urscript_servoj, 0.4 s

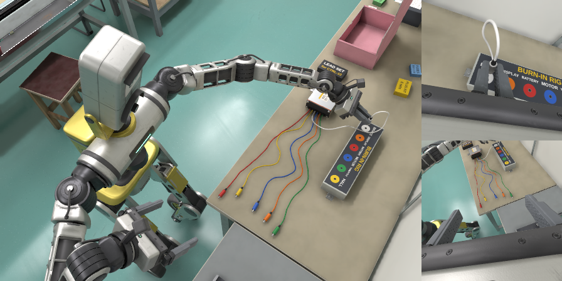R joints 83 60 -28 109 -57 89 -9, 363 -184 413, 25 78 -57, 95 -30 1, 110. L joints 57 57 -46 53 -99 35 -17, 659 536 100, 84 1 -54, 1 -100 -1, 11. Torso joints 395. Base. Camera 612 -349 1163, -32 44 -84, 86 50 -7
servoj([1.4523, 1.0503, -0.4842, 1.9039, -0.9945, 1.5614, -0.1572]) # right
rq_move(0) # right
servoj([0.9901, 0.9905, -0.8044, 0.9337, -1.7287, 0.6099, -0.2988]) # left
rq_move(229) # left
set_torso([0.395])
set_base([0.000, 0.000, 0.0000])

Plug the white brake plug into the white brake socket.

servoj([0.9585, 0.9702, -0.7958, 0.8983, -1.6980, 0.5743, -0.3475]) # left
rq_move(254) # left
set_base([0.000, 0.000, -0.0003])
